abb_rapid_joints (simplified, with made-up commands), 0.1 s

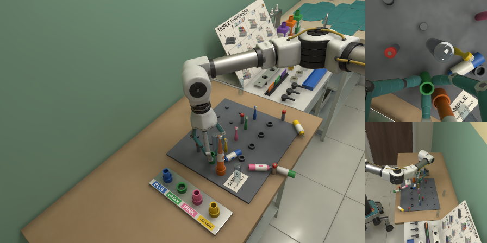R joints 79 51 -83 72 -92 91 40, 579 -314 899, -11 4 -99, -94 33 12, 18, tips 0 -15 199, 14 8 199, -13 8 199. Torso joints 380. Base. Camera 452 269 1610, 25 -70 -67, -96 -24 -11
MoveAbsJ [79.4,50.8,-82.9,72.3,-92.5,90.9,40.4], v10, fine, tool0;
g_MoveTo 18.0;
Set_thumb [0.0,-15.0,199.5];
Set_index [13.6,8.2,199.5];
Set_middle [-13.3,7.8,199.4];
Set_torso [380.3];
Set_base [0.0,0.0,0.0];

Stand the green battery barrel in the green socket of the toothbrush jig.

MoveAbsJ [81.2,49.5,-82.6,71.9,-92.3,93.0,38.3], v80, fine, tool0;
g_MoveTo 2.5;
Set_thumb [0.0,-7.0,196.5];
Set_index [2.6,1.2,195.5];
Set_middle [-2.3,1.8,195.4];
Set_base [0.0,0.1,0.0];
